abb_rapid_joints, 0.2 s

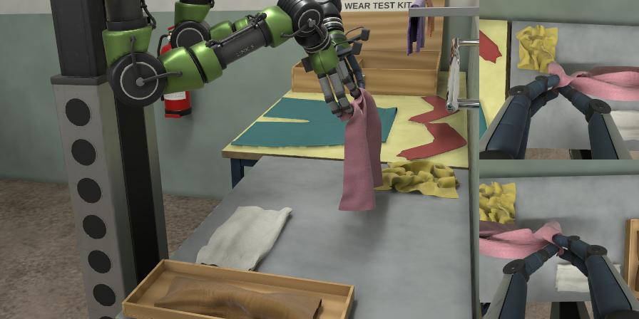R joints -36 -5 117 23 -75 116, 431 47 1070, 36 -1 -93, 5 -100 3, 0, tips 0 -9 144, 12 2 145, -12 5 144. L joints 16 -15 125 45 -99 73, 433 226 1069, 41 0 -91, -6 -100 -3, 0, tips 0 6 145, 12 -7 147, -12 -7 146. Torso joints 824. Base. Camera 628 -1185 1405, -32 89 -34, 95 32 -5
T_ROB_R: MoveAbsJ [-35.9,-4.9,116.6,22.9,-75.0,116.3], vmax, fine, tool0;
T_ROB_R: g_MoveTo 0.0;
T_ROB_R: Set_thumb [0.0,-9.2,143.7];
T_ROB_R: Set_index [11.5,2.2,145.3];
T_ROB_R: Set_middle [-11.5,5.1,144.2];
T_ROB_L: MoveAbsJ [16.0,-15.1,124.8,44.6,-99.0,72.7], vmax, fine, tool0;
T_ROB_L: g_MoveTo 0.0;
T_ROB_L: Set_thumb [0.0,6.2,145.1];
T_ROB_L: Set_index [11.5,-6.8,146.8];
T_ROB_L: Set_middle [-11.5,-7.3,146.3];
Set_torso [824.3];
Set_base [0.0,0.0,0.0];

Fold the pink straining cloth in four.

T_ROB_R: MoveAbsJ [-38.0,-5.4,120.9,20.3,-76.6,116.8], vmax, fine, tool0;
T_ROB_R: Set_thumb [0.0,9.4,134.2];
T_ROB_R: Set_index [11.5,-11.9,138.2];
T_ROB_R: Set_middle [-11.5,-6.1,138.5];
T_ROB_L: MoveAbsJ [18.3,-17.0,129.6,46.0,-99.9,69.7], vmax, fine, tool0;
T_ROB_L: Set_thumb [0.0,-16.2,132.5];
T_ROB_L: Set_index [11.5,11.1,138.2];
T_ROB_L: Set_middle [-11.5,9.7,138.2];
Set_base [0.2,0.0,0.0];
